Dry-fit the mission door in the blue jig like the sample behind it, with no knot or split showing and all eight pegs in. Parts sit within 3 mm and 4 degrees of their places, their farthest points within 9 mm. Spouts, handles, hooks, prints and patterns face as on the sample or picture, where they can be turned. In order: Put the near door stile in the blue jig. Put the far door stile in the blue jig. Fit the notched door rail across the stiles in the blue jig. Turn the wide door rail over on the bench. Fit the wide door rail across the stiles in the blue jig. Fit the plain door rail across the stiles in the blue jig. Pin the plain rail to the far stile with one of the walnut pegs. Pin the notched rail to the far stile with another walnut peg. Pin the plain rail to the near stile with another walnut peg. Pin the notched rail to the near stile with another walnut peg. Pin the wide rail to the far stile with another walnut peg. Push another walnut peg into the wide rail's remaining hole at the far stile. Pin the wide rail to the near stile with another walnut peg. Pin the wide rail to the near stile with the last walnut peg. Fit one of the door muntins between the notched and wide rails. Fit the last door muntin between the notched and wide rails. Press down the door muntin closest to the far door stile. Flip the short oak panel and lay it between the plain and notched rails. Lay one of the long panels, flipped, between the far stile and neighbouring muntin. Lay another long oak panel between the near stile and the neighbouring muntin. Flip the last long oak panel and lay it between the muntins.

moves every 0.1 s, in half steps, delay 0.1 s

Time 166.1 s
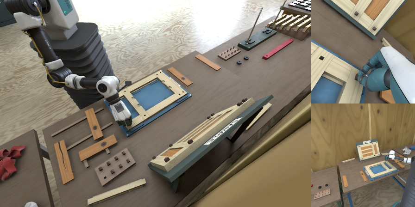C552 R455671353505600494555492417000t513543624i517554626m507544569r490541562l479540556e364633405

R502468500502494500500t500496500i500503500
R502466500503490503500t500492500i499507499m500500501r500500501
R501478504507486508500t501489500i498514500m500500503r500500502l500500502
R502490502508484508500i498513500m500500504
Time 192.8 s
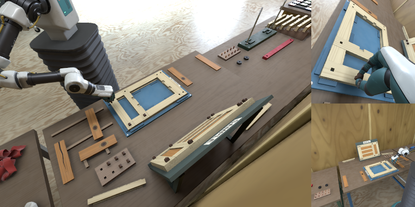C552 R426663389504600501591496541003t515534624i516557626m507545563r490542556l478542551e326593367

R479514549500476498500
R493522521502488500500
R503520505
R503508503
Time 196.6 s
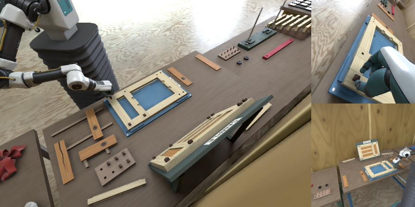C552 R421667400505600502583495555007t515531624i515563626m507543570r490540562l478540555e322605376

Rt500504500i501496500m500501501
Rt500504500i501496500
R502500502502500500500t500504500i501494500
R502502502t500504500
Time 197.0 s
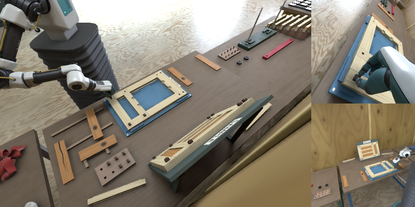C552 R421667400505600502583495555000t515536624i517555626m506544574r490540566l479539559e322605376

R502504500t500504500
R504506501t500504500
R503510503t500506498i501493498
R502516502t502516494i503482493m500500497r500500498l500501498
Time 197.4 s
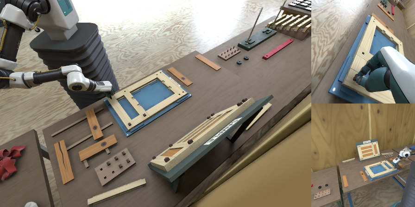C552 R421668400505600503583494555000t515539625i517552626m506544574r490540566l479539559e322605377

R500522500t501513495i502484494r500500497l501500497
R498526498t501507498i502491497m500500497
R498528500m500500498r500500497l500500498
R498528500t501507498i501496498r500501499
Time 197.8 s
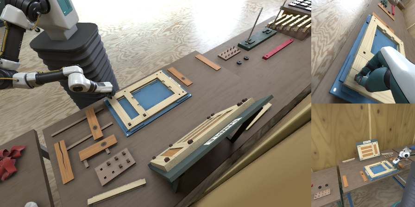C552 R421670400505600503583494555000t515539625i517550625m506544571r490540563l479539557e322609380

R496528499t501510497i501490497l500501500
R494530499
hold
hold
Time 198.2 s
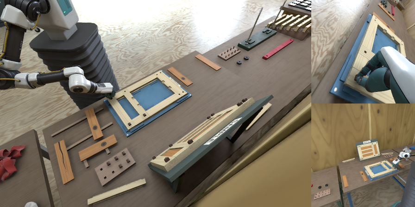C552 R421672400506600503583493555000t514539624i517551625m506544570r490541562l479540556e322611381

R498498498500500502500t502509498i502491497
R503472497500502500500t501504499i500496499m500500501r500499501l500500501
R512464480500514498500t501495500i500506500m500500503r500500502l500500502
R520472455500528500500t500489500i498514501m500500504r500499503l500499503
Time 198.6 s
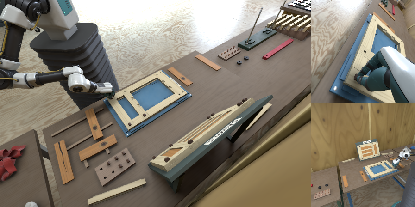C552 R421670399505600503583494555000t515540625i517551625m506544570r490541563l479540557e322607378

R527486424500544502500t500489500i498513501r500500502
R536494399500556502500t500492500i498513500
R538496383500564502500i499505499r500500501
R536498373497566503500i500502499
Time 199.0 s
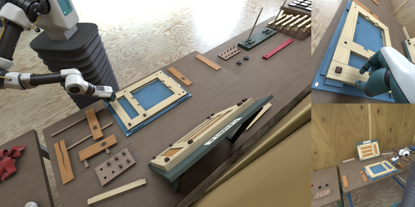C552 R427666383505600502596494526010t515529625i515565626m506544574r490540566l478539559e325599370

R527500367497564503500
R517498365500562502500
R508498360500558502500
R504498360500554502500
